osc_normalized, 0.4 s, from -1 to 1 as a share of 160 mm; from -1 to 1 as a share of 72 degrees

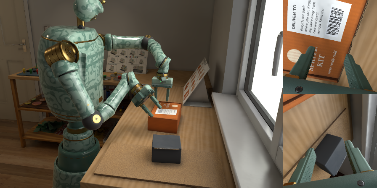R 472 -128 148, 70 -38 -60, 64 -5 77, 53. L 485 84 136, 0 0 -100, -100 7 0, 54. Base. Camera 591 -1223 610, -16 93 -32, 99 17 1

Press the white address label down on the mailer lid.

[-0.003, 0.001, 0.002, 0.001, 0.001, 0.000, -0.09, 0.075, 0.495, 0.206, -0.004, 0.004, 0.000, -0.10, 0.000, 0.000, 0.000]
